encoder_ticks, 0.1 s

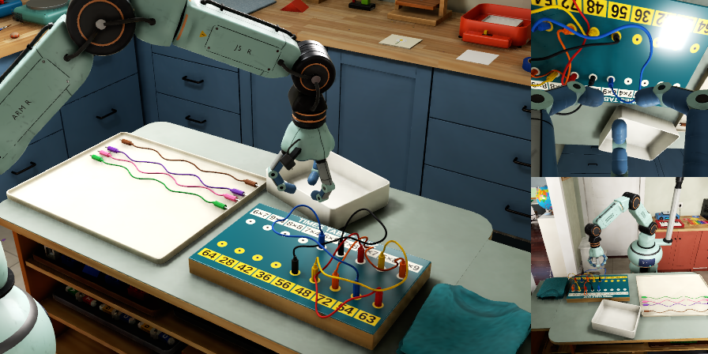R joints 44 33 75 11 66 -117, 426 -386 993, 5 5 -100, 36 93 7, 38, tips 0 -27 133, 23 14 133, -23 13 133. Torso joints 248. Base. Camera -552 -984 1669, 71 50 -49, 57 -82 -2
2546,2425,2901,2178,2798,720,38,0,-27,133,23,14,133,-23,13,133,248,0,0,2048

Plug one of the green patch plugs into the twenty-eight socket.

2490,2400,2977,2203,2744,715,38,0,-27,133,23,14,133,-23,13,132,248,0,0,2048
